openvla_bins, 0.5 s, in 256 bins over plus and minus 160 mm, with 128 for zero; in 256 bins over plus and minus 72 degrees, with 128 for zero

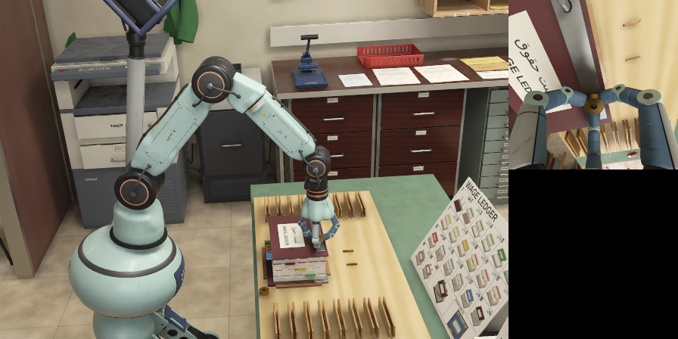R 182 206 1718, 6 90 44, 74 26 -63, 20, tips 0 -18 131, 18 7 132, -13 9 131. Base. Camera 1058, -5 -90 -44

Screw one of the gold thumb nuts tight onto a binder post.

126 129 128 128 126 127 9 128 128 128 127 129 127 127 127 129 128 128 128
